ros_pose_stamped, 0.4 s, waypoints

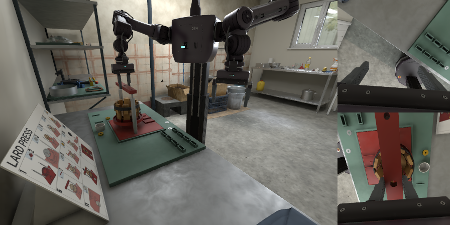R 510 -225 274, 0 0 -100, 87 -50 0, 36. L 506 329 265, 0 0 -100, 0 -100 0, 110. Base. Camera 1145 410 451, -81 -45 -36, -49 87 0
right_pose: {position: {x: 0.5095, y: -0.2253, z: 0.2735}, orientation: {x: 0.866, y: 0.501, z: 0.000, w: 0.000}}
right_gripper: {position: 0.0359}
left_pose: {position: {x: 0.5058, y: 0.3294, z: 0.2650}, orientation: {x: 1.000, y: 0.000, z: -0.001, w: 0.001}}
left_gripper: {position: 0.1100}
base: {forward: 0.0000, left: 0.0000, turn_left: 0.000}

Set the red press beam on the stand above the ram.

right_pose: {position: {x: 0.5095, y: -0.2253, z: 0.2715}, orientation: {x: 0.866, y: 0.500, z: -0.008, w: -0.018}}
right_gripper: {position: 0.0002}
left_pose: {position: {x: 0.5048, y: 0.3304, z: 0.2654}, orientation: {x: 1.000, y: 0.000, z: -0.001, w: 0.001}}
base: {forward: 0.0002, left: 0.0005, turn_left: 0.000}
